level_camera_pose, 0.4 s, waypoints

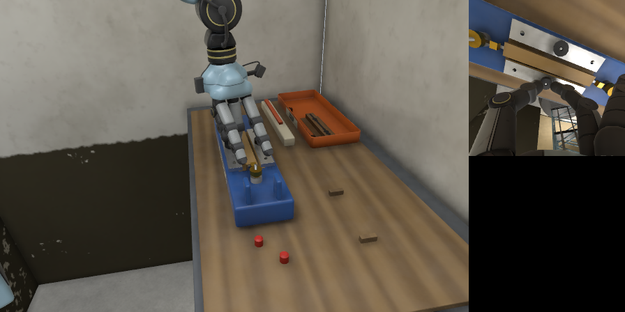R -37 345 684, 0 100 0, 44 0 -90, 12, tips 0 -19 176, 30 124 158, 0 16 178, -30 124 157. Camera 455, -4 50 86, 100 7 0
R491586421500600500544500410012t500500500i500500500m500500500r500500500

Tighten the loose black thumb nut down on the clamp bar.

R490587421501600500467500406011i500501499m500499499
